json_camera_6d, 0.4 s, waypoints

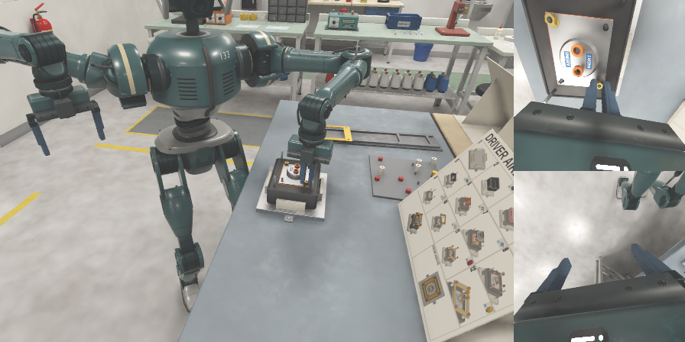R -428 -69 761, -1 83 56, 79 -34 51, 110. L 138 23 895, -1 84 55, 94 20 -29, 10. Base. Camera 604, 1 -83 -56
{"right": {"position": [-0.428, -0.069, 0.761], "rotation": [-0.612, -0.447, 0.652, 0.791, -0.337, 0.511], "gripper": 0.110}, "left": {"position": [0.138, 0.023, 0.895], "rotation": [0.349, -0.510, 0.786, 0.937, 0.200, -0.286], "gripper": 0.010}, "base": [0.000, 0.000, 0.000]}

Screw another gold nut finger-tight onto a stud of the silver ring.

{"right": {"position": [-0.428, -0.069, 0.761], "rotation": [-0.612, -0.447, 0.652, 0.790, -0.337, 0.511], "gripper": 0.110}, "left": {"position": [0.139, 0.023, 0.896], "rotation": [0.349, -0.510, 0.786, 0.937, 0.200, -0.286], "gripper": 0.025}, "base": [0.000, 0.000, 0.000]}
